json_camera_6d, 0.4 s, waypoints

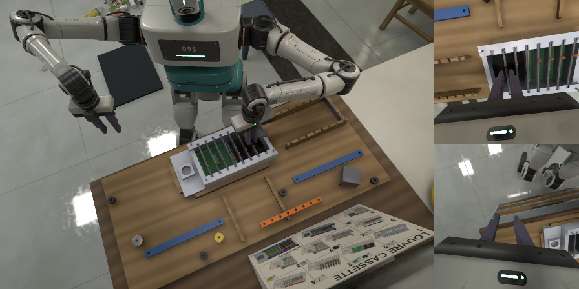R -375 -56 1013, 7 44 90, 100 -6 -5, 40. L 122 -18 1027, 8 44 89, -91 39 -11, 15. Base. Camera 1006, -7 -44 -89
{"right": {"position": [-0.375, -0.056, 1.013], "rotation": [-0.028, -0.896, 0.443, 0.997, -0.055, -0.049], "gripper": 0.040}, "left": {"position": [0.122, -0.018, 1.027], "rotation": [0.398, 0.809, -0.433, -0.914, 0.389, -0.113], "gripper": 0.015}, "base": [0.000, 0.000, 0.000]}

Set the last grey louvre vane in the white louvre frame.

{"right": {"position": [-0.375, -0.056, 1.013], "rotation": [-0.028, -0.896, 0.443, 0.997, -0.055, -0.049], "gripper": 0.040}, "left": {"position": [0.262, -0.095, 1.018], "rotation": [0.398, 0.808, -0.435, -0.914, 0.389, -0.113], "gripper": 0.021}, "base": [0.000, 0.000, 0.000]}
